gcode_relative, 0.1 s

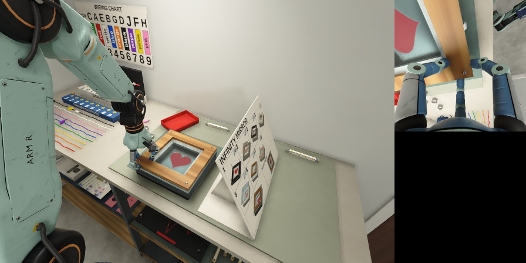R 362 -88 920, 0 -2 -100, -21 98 -1, 42, tips 0 -31 145, 24 15 145, -24 15 145. Base. Camera -147 -245 1445, 79 -7 -61, -7 -100 3

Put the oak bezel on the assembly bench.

G91 G1 X0.0 Y-0.8 Z5.7 A-0.6 B-0.1 C0.0 S27.3
